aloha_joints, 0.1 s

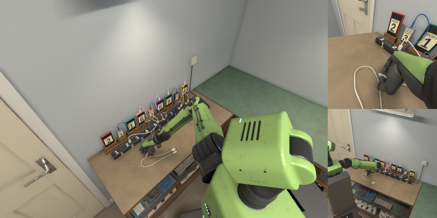R joints -48 66 89 -3 103, 295 -499 9, 16 29 -94, 85 -52 -2, 5, tips 18 32 106, 18 62 108, 6 43 74, -10 40 66. Torso joints 830. Base. Camera 276 95 1041, -12 -69 -72, -98 20 -3
[-0.835, 1.155, 1.545, -0.060, 1.790, 0.06, 0.018, 0.032, 0.106, 0.018, 0.062, 0.108, 0.006, 0.043, 0.074, -0.010, 0.040, 0.066, 0.830, 0.000, 0.000, 0.000]

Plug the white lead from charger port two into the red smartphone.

[-0.822, 1.126, 1.536, -0.054, 1.760, 0.06, 0.018, 0.032, 0.107, 0.018, 0.062, 0.108, 0.006, 0.043, 0.074, -0.010, 0.040, 0.067, 0.830, 0.000, 0.000, 0.000]
